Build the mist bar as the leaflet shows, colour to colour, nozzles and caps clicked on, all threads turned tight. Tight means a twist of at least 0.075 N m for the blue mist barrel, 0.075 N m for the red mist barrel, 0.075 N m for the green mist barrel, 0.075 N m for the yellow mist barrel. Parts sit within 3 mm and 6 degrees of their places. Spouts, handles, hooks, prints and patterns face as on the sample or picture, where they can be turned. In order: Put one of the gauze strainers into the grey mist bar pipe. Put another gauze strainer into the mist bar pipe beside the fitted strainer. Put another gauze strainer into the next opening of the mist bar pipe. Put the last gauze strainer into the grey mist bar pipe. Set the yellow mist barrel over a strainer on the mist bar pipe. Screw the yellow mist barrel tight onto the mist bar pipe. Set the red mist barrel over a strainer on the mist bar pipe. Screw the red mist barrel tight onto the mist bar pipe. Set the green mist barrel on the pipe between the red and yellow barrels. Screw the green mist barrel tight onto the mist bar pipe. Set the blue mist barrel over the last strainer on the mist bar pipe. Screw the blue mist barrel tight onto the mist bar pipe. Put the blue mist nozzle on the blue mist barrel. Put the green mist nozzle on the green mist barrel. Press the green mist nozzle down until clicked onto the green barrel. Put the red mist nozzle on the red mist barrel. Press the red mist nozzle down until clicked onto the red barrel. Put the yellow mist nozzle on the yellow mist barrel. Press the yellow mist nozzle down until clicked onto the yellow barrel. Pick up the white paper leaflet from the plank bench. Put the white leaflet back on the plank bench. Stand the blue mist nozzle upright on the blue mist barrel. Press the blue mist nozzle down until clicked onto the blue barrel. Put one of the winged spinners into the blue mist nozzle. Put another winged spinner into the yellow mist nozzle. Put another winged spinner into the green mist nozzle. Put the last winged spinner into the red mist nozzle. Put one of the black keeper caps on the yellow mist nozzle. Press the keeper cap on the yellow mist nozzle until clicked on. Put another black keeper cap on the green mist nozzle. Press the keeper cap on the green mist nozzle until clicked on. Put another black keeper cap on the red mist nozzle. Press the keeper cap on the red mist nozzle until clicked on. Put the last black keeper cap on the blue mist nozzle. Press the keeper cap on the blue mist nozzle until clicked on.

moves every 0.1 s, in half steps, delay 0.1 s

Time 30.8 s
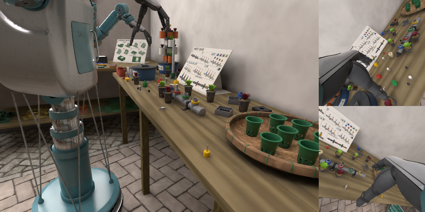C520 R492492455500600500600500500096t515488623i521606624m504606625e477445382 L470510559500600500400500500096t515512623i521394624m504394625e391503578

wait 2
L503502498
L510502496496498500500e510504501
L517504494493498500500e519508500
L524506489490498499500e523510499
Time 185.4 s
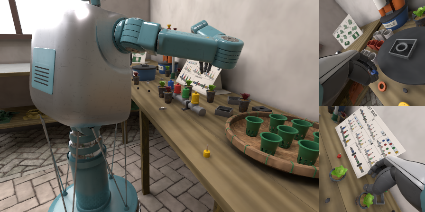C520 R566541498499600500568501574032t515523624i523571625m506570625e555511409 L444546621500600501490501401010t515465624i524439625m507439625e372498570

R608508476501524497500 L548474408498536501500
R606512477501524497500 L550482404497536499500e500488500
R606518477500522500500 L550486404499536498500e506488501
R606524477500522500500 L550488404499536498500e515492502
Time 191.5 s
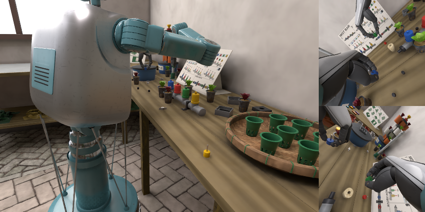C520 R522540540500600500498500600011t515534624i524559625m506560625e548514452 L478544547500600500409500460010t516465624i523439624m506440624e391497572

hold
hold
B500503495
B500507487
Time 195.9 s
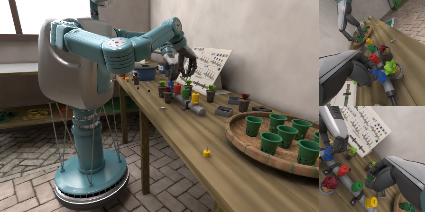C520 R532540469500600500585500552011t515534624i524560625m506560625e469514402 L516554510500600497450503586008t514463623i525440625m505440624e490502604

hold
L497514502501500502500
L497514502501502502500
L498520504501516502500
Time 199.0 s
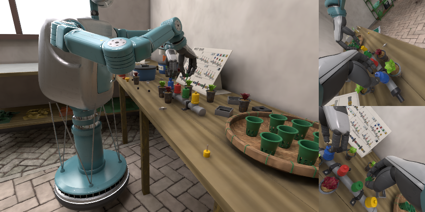C520 R532540469500600500585500552011t515533624i523559625m507560625e469514402 L516548510500600500471500596026t516474624i524432625m507433625e491497603

L500502500500484500500t499497500i500504500m500505500
L500502500500470500500
L498502501500464500500t500497500i500504500m500505500
L500502500500462500500t500497500i500504500m500505500
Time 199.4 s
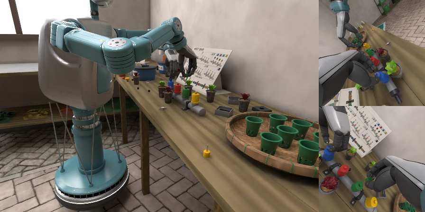C520 R532540469500600500585500552011t515533624i523559625m507560625e469514402 L516549510500600500457500590020t515471624i524436625m507437625e491497603

L500504500500462500500t500497500i500504500m500505500
L500504500500468500500t500497500i500504500m500505500
L500510500500492500500t500497500i500504500
L500514500500518500500t500497500i500504500e498500504
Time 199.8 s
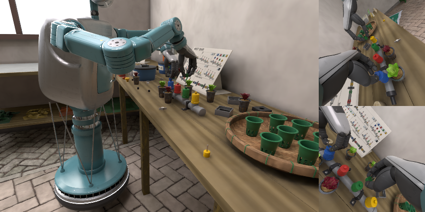C520 R532540469500600500585500552011t515533624i523559625m507560625e469514402 L516549510500600500437500578011t515468624i524440625m507443625e491497602

L501518502500530500500t500497500
L499520503500532500500t500501500i499500500
L499524503501534502500t500494498i499502499m500503498
Rt502508498i499497499 L499528503501534502500m500503499
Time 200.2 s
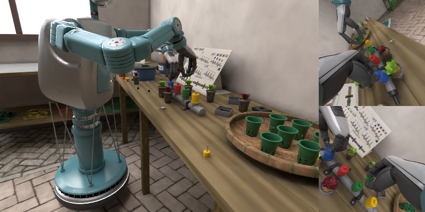C520 R532539469500600500585500552011t515533624i523559625m507560625e469514402 L517551510501600500457501590010t516468624i524442625m506443625e491498603

L497530502501534502500
L497532502502534503500
L497534502502534503500
L495536503502532503500
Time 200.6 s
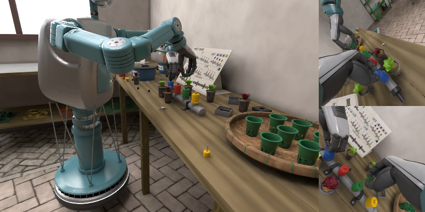C520 R532540469500600500585500552011t516533624i523560625m507559625e469514402 L517552510502600499480501598009t520468624i524442625m506445624e491499602

L495536503502522503500
hold
hold
hold
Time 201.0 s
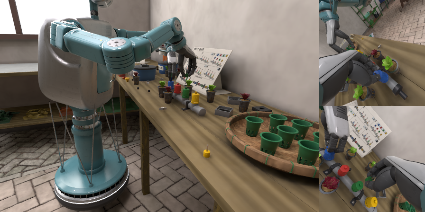C520 R532540469500600500585500552011t516533624i523560625m507559625e469514402 L517552510502600499489501599010t521468624i524441625m506445623e492500602

L499530506502514503500
L502526506502524503500
Rt500508498 L500528504502528503500i499505499m500502500e508514486
L499522506501528502500t501494499i498508498m500504499e506510487
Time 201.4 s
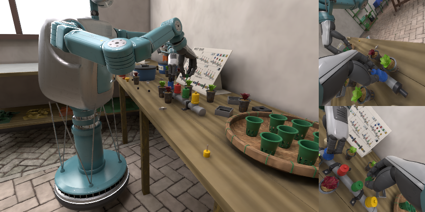C520 R532540469500600500585500552011t516533624i523560625m507559625e469514402 L518554510500600499500501600009t516466624i525439626m506445624e492502601

L497522507503518501500t502494499
Lt502493498
Lt500490497
hold
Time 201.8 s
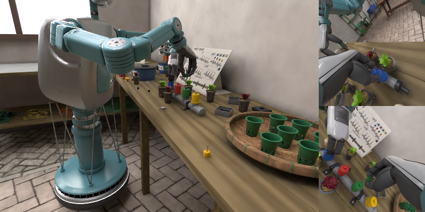C520 R532540469500600500585500552012t515533624i523560625m507559625e469514402 L518554510501600498510501600008t516466624i524439626m506446624e493502599

L495518508t500489496i498510497m500504498
L494506506t501488496
L490492504
L491480501t501488496i498512496m499505498
